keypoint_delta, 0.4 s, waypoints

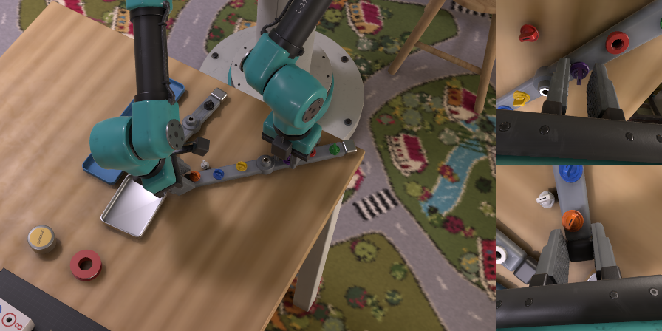R -97 1279 705, 48 87 12, 25 0 -97, 27. L 104 1266 753, 0 100 0, 86 0 -51, 22. Camera 1301, 2 87 50, 100 -2 0

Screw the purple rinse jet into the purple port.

R500501500508498472494498525 L500500500505501532495501468
